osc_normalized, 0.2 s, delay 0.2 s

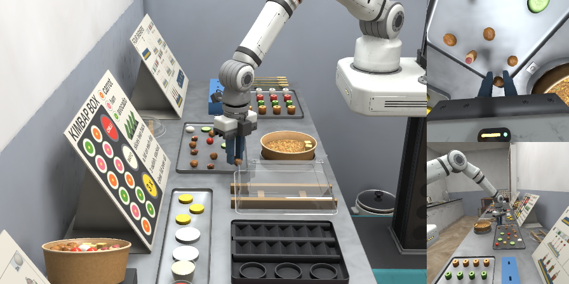R 528 469 35, 1 1 -100, -76 -65 -1, 19. Base. Camera 558 1808 664, 2 -92 -40, -100 -2 0

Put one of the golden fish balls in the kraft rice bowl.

[-0.195, -0.092, 0.129, -0.007, -0.002, 0.290, 0.69, 0.000, 0.000, 0.000]
